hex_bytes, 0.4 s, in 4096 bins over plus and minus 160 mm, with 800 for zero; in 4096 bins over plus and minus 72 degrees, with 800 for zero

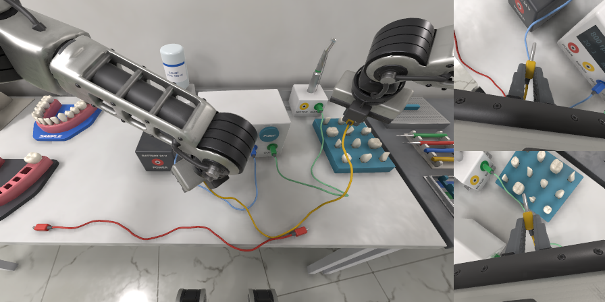R 292 294 343, 32 87 38, 77 0 -64, 14. L -68 355 235, -33 86 38, 76 0 64, 14. Base. Head 0 50. Camera 482, 0 77 64, 100 0 0

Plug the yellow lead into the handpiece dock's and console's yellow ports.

8EA5C3A588DD807680FFF72EAA285A732806974FFF800800800800800
